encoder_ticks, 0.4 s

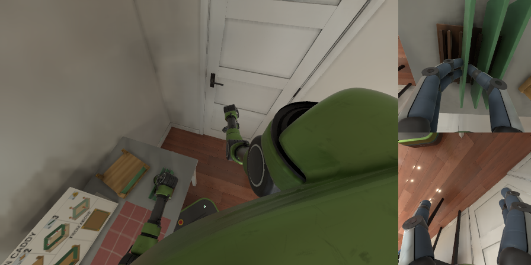R joints 34 24 57 -23 -115 -38, 443 -515 911, 0 0 -100, 100 0 0, 126, tips 0 -75 146, 12 74 147, -12 74 147. L joints -40 -10 90 -41 -77 -90, 369 68 855, 0 0 -100, 75 67 0, 3, tips 0 10 146, 12 -10 147, -12 -10 147. Torso joints 807. Base. Camera 94 -37 1799, 47 -27 -84, -50 -87 0
2437,2326,2698,1782,745,1620,126,0,-75,146,12,74,147,-12,74,147,1589,1940,3073,1584,1166,1028,3,0,10,146,12,-10,147,-12,-10,147,807,0,0,2048

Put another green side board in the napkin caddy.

2437,2326,2699,1782,745,1620,126,0,-75,146,12,74,147,-12,74,147,1590,1932,3113,1588,1142,1006,0,0,-13,133,12,11,137,-12,11,137,807,0,0,2048
